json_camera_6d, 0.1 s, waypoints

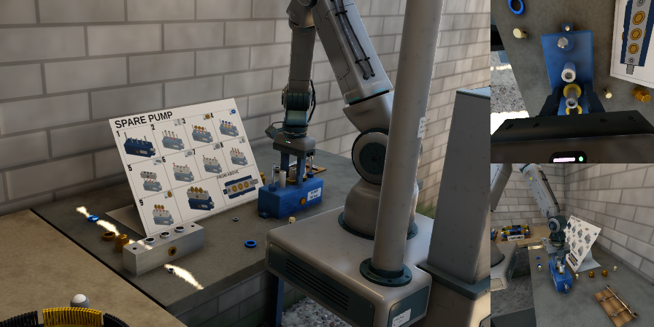R 129 38 1421, -3 94 33, -71 -26 66, 41. Base. Camera 587, 4 -94 -33
{"arm": {"position": [0.129, 0.038, 1.421], "rotation": [-0.706, 0.216, -0.675, -0.708, -0.255, 0.659], "gripper": 0.041}, "base": [0.000, 0.000, 0.000]}

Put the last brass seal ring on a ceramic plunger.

{"arm": {"position": [0.119, -0.013, 1.393], "rotation": [-0.703, 0.213, -0.678, -0.710, -0.257, 0.655], "gripper": 0.041}, "base": [0.000, 0.000, 0.000]}
